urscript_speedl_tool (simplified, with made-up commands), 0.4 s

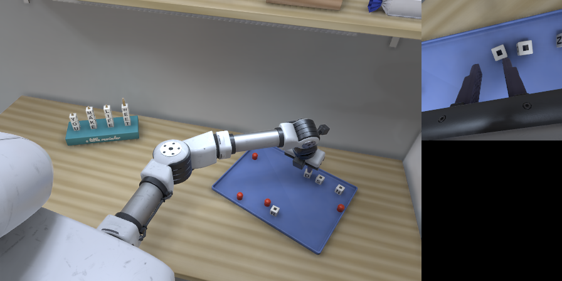R 318 804 750, 24 91 32, 80 0 -60, 32. Base. Camera 867, 1 68 73, 100 -2 0

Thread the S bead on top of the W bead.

speedl(in_tool([0.025, 0.117, 0.037, -0.04, -0.01, 0.11]), a=5)
rq_move(180)
set_base([0.000, 0.000, 0.000])
